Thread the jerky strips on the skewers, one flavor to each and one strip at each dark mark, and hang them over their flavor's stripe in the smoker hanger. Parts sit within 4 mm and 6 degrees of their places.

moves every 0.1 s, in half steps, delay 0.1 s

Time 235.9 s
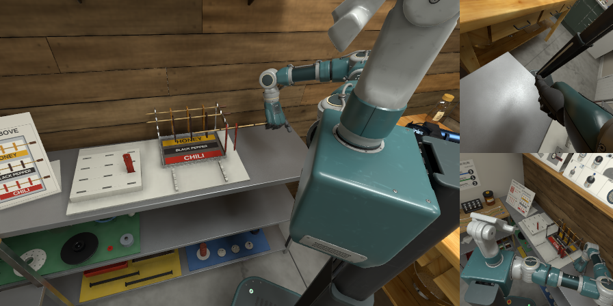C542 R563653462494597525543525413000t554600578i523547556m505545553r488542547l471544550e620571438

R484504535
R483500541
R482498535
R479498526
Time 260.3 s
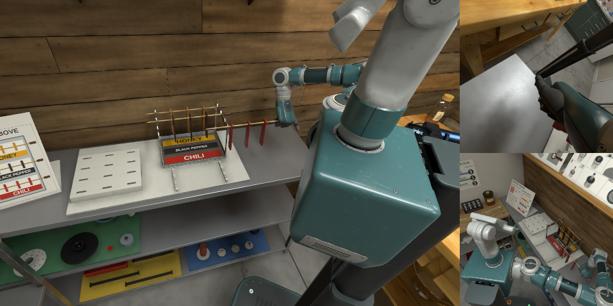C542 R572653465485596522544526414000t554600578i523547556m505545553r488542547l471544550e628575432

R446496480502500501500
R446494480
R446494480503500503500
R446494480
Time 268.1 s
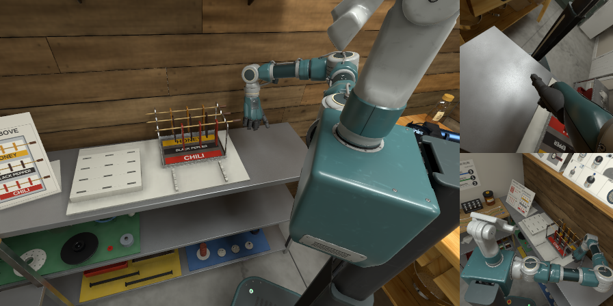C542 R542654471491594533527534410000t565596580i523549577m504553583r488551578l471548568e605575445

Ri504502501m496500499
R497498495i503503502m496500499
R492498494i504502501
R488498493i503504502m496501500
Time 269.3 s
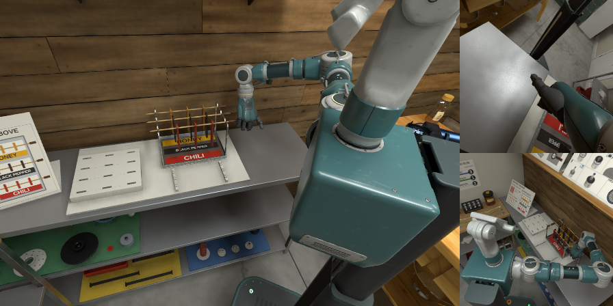C542 R534654469491594533527534410000t565596580i525546574m504550581r488551578l471548568e600576447

R495498495
R497498495
hold
hold
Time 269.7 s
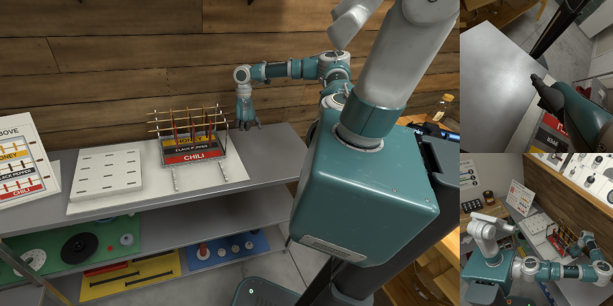C542 R533654469491594533527534410000t565596580i525546574m504550581r488551578l471548568e599576447

hold
R504498499
R508498500
R517498502
R525496500i501505505m498502504r500501504l500501503
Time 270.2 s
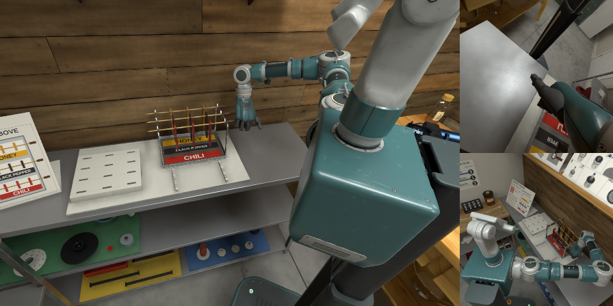C542 R533654469491594533527534410000t565596580i525546574m504550581r488551578l471548568e599576447

R533484490502500500500i505515518m494512517r500508514l499506513
R540470478504500501500i505527528m494527527r499520523l498516521
R547454464507500502500i507526523m493528522r499520519
R553446456507500502500i506517511m494518510r499514510e572502466
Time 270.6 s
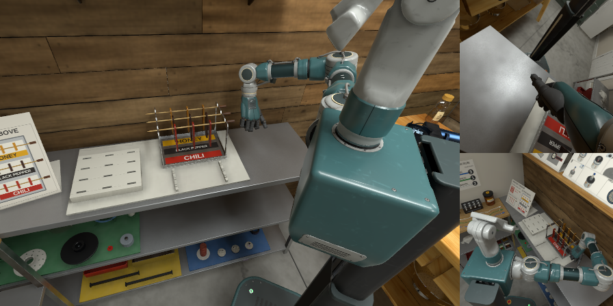C542 R539651468491594534527535410000t565596580i525560593m502563599r488559593l470554582e606575445

R555442454506500501500i501510504m497509503r500507503l499507503e571506462
R553442454504500501500i499506502m498505501r500506503l499505502e563506462
R549446457504500501500i498503501m499503501r500505503e560506461
R544452461504502501500i498501500
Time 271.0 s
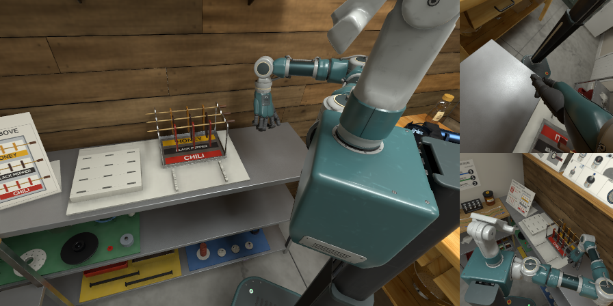C542 R550639459489592538526540412000t565596580i530579605m497583610r486575604l468567591e621576438

R534464469i498500500r500502501
R522476478502500500500i498500500
R508488490i498500500r500501500
Ri498500500
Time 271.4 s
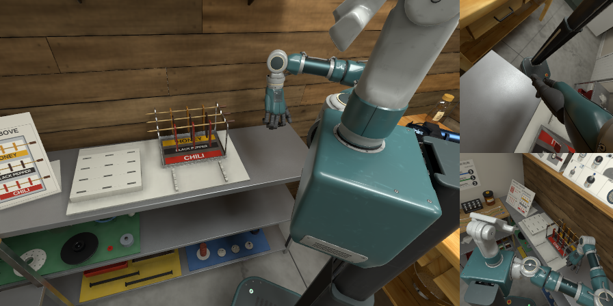C542 R557631453488591540526542413000t565596580i527580605m497585611r485578606l468568591e629577432

Ri498500500
R500500498i498500500
hold
Ri499500500
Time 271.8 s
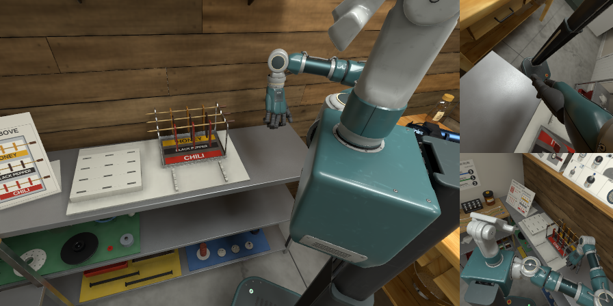C542 R557631453488591540526542413000t565596580i525580605m497585611r485578606l468568591e629576431

hold
hold
hold
hold
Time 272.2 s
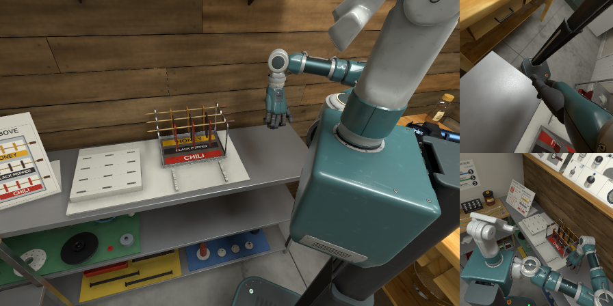C542 R557631453488591540526542413000t565596580i524580605m497585611r485578606l468568591e629576431

hold
hold
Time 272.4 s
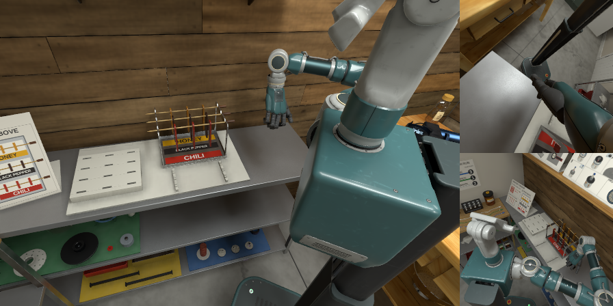C542 R557631453488591540526542413000t565596580i524580605m497585611r485578606l468568591e629576431

hold
hold
hold
hold
hold
hold
hold
hold
hold
Ri499500500
Rr501501500
done
